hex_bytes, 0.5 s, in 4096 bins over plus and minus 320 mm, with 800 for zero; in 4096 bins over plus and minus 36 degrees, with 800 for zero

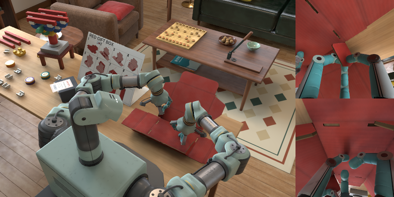R 165 1051 902, -14 95 26, -89 -1 -45, 13, tips 0 5 144, 17 9 108, -16 9 108. L 81 1001 1032, 23 96 17, -78 8 62, 2, tips 0 12 133, 6 -5 132, -5 -4 132. Base. Camera 1806, 0 67 74, 100 0 0

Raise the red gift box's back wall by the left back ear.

8018027FE800800800DC58007E88068008008008008008008BD7FE83E7F775781AFFF800800800800800800800800800800800800
